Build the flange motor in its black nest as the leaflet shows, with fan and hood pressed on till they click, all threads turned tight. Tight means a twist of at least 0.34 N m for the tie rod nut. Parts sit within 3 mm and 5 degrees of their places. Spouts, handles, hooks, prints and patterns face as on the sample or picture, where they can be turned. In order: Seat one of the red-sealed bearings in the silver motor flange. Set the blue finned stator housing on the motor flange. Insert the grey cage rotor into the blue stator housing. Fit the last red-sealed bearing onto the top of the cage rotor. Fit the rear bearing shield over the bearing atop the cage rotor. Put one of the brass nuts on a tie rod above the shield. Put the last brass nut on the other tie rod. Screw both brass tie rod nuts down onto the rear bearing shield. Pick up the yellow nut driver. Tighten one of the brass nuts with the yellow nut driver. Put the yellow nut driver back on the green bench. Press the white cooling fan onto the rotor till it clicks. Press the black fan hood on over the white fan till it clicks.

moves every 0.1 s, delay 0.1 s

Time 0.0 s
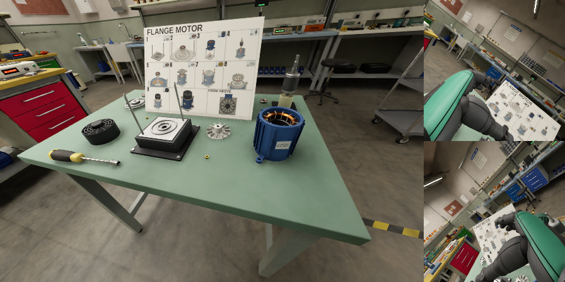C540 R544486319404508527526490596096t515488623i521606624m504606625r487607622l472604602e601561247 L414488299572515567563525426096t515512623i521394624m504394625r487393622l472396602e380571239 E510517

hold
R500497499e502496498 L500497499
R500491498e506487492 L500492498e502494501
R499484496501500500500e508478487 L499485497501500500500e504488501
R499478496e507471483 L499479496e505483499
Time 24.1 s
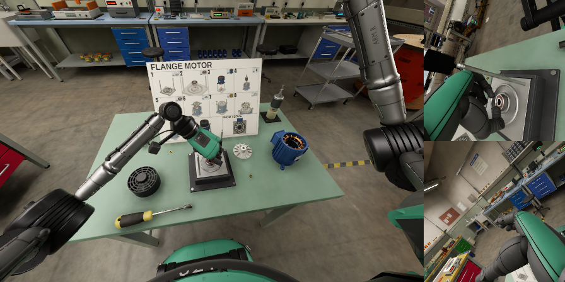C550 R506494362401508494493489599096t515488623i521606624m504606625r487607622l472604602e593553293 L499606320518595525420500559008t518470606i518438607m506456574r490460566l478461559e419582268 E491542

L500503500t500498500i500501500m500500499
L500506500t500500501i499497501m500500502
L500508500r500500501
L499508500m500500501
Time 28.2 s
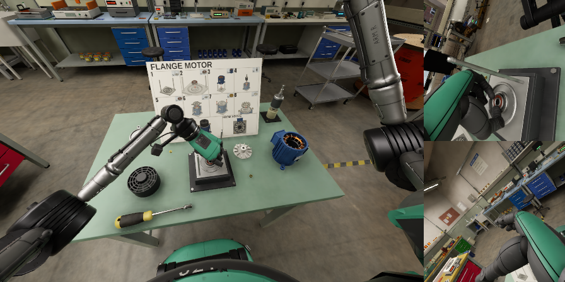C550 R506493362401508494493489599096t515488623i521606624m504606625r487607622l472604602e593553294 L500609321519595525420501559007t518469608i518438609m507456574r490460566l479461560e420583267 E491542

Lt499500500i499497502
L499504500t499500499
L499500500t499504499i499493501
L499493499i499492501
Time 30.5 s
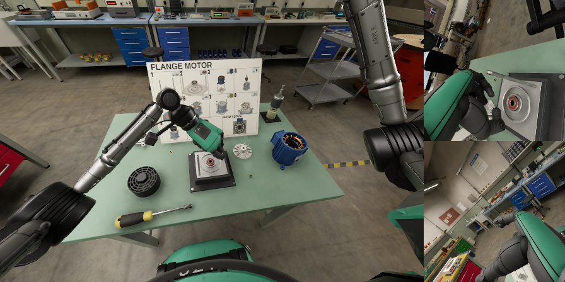C550 R506494362401508494493489599096t515488623i524605624m506606625r490540570l479539562e593553293 L500598321519595525420500559012t517472606i518434608m507456574r490460566l479461560e420580270 E491542

Rr500500498 L492491500501495500500
Rr500500499 L483483499501491500500
L475477499501488500500
L469473499501485500500
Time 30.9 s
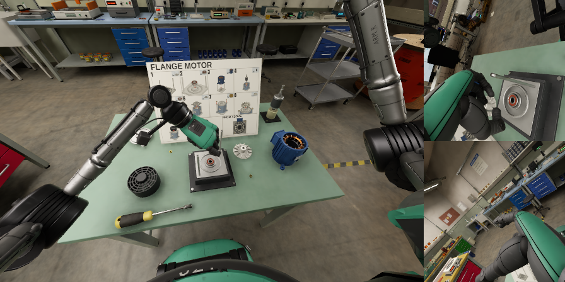C550 R506494362401508494493489599096t515488623i524605624m506606625r490540566l478539560e593553293 L493591321516595528413499549012t517472606i518434608m507456574r490460566l479461560e414579268 E491542

L466472499502483499500
L463473499502482499500
L461475499501482500500
L459477499501483500500
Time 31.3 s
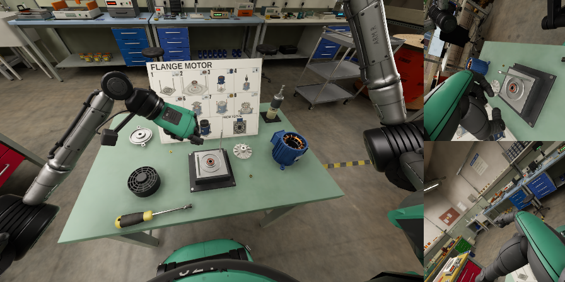C550 R506494362401508494493489599096t515488623i524605624m506606625r490540566l478539560e593553293 L477580321509594534403500525012t517472606i518434608m507456574r490460566l479461560e403577262 E491542

L459478499501483500500
L461480499501483500500
L464482499502484500500
L471486500501488500500
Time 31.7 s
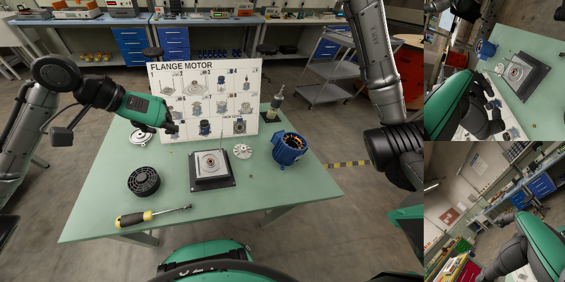C550 R506494362401508494493489599096t515488623i524605624m506606625r490540566l478539560e593553293 L461571321500593537400500501012t517472606i518434608m507456574r490460566l479461560e393574254 E491542

L480490500501492500500
L490495500
hold
hold
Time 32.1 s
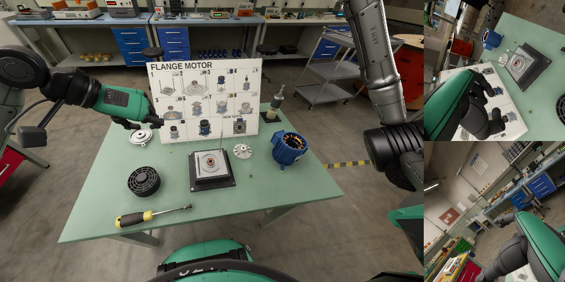C550 R506494362401508494493489599096t515488623i524605624m506606625r490540566l478539560e593553293 L455569321498593538400500494012t517472606i518434608m507456574r490460566l479461560e390572252 E491542

hold
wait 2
R500500499499499501500
R501499497497499503500
R502498495495498505500e505499496
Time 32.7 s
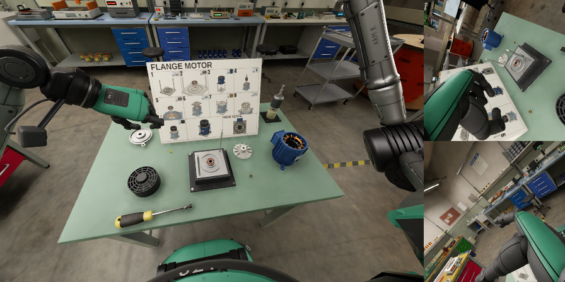C550 R506493362400506493492491599096t515488623i524605624m506606625r490540566l478539560e593554293 L455569321498593538400500494012t517472606i518434608m507456574r490460566l479461560e391572252 E491542

R503496493492496507500e508497495
R504494490489495510500e510497494
R505494489487494512500e511498492
R507493488484493514500e513497490
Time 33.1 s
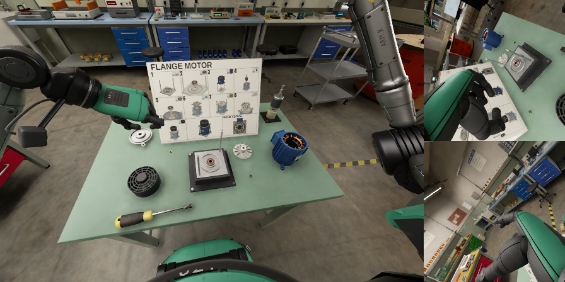C550 R507491358401493487487502599096t515488623i524605624m506606625r490540566l478539560e596553291 L455569321498593538400500494012t517472606i518434608m507456574r490460566l479461560e391572252 E491542

R509492488480492516500e514497489
R511492488477491518500e515497487
R514490490475491520500e516495485
R517490492472491521500e517493484
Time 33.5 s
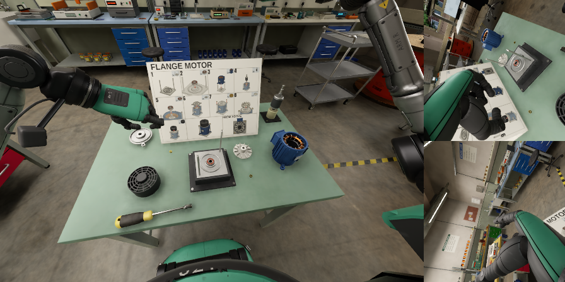C550 R513486353410460483470529591096t515488623i524605624m506606625r490540566l478539560e604551285 L455569321498593538400500494012t517472606i518434608m507456574r490460566l479461560e391572252 E491542

R518492494468490522500e517493483
R520492497466490524500e517492482
R522494501463491525500e517490480
R524499506460492526500e517489479
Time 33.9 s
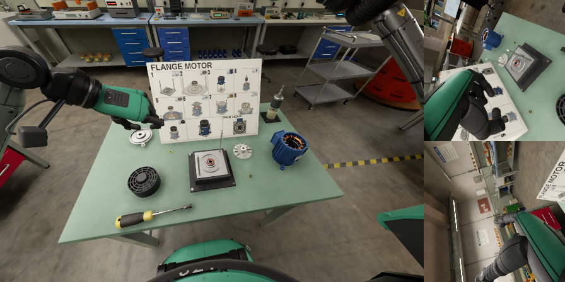C550 R522482352432427501444553563096t515488623i524605624m506606625r490540566l478539560e611547277 L455569321498593538400500494012t517472606i518434608m507456574r490460566l479461560e391572252 E491542

R525502509458492527500e516486479
R526508513457493528500e515486478
R527514515455494528500e514484477
R527521516454496529500e513484476
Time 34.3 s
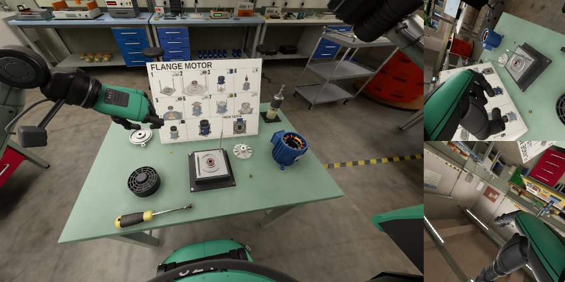C550 R534485359462420546417551521096t515488623i524605624m506606625r490540566l478539560e618541267 L455569321498593538400500494012t517472606i518434608m507456574r490460566l479461560e391572252 E491542

R526527516453498529500e512482476
R525533515453499529500e510480477
R525540512453501530500
R524547509453504530500
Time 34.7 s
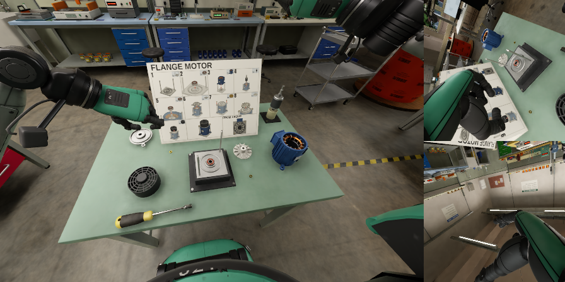C550 R546500367490458590401515495096t515488623i524605624m506606625r490540566l478539560e622533257 L455569321498593538400500494012t517472606i518434608m507456574r490460566l479461560e391573252 E491542

R523554506453507529500
R524559502454510528500e503480482
R525565496454513527500e502484483
R526570490454516526500
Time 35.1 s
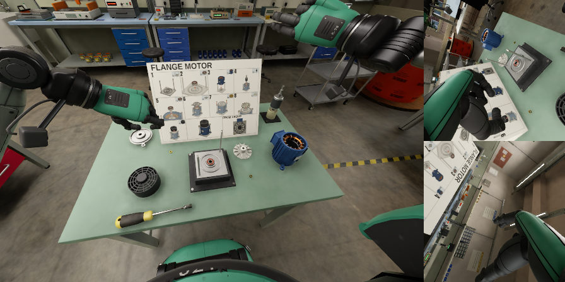C550 R557527369507524597404474514096t515488623i524605624m506606625r490540566l478539560e624524249 L455569321498593538400500494012t517472606i518434608m507456574r490460566l479461560e391572252 E491542

R525574484455518525500
R524573478457519522500
R523570472459520519500
R521565468462521517500
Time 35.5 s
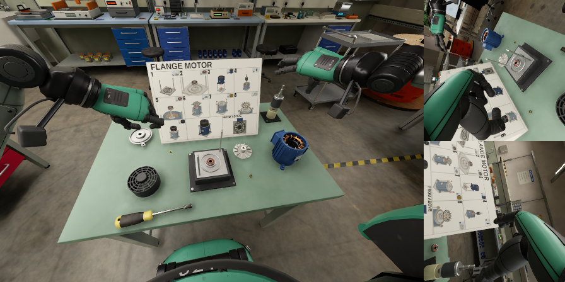C550 R568560358511579560426467558096t515488623i524605624m506606625r490540566l478539560e623518245 L455569321498593538400500494012t517472606i518434608m507456574r490460566l479461560e391572252 E491542

R518557466465520514500
R515547467469518512500
R512538469474516509500
R510528473480513507500
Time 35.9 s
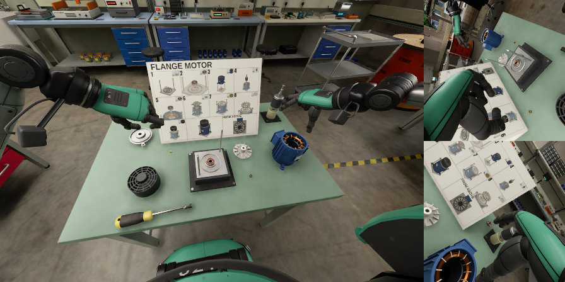C550 R574582343504599516450488586096t515488623i524605624m506606625r490540566l478539560e623515243 L455569321498593538400500494012t517472606i518434608m507456574r490460566l479461560e390572252 E491542

R507520479485510505500
R504512486490506503500
R502506493495503501500
R501502498498501500500
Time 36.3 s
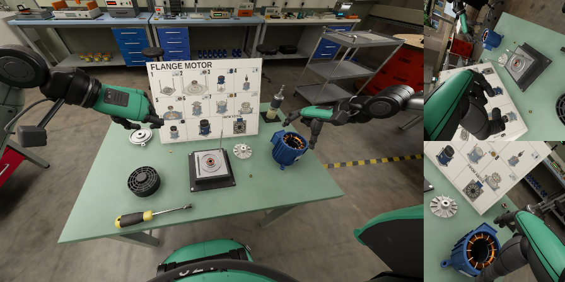C550 R576589336500600501460499592096t515488623i524605624m506606625r490540566l478539560e623514242 L455569321498593538400500494012t517472606i518434608m507456574r490460566l479461560e391572252 E491542

hold
hold
hold
R499504500t500501500m500499500
R499510500
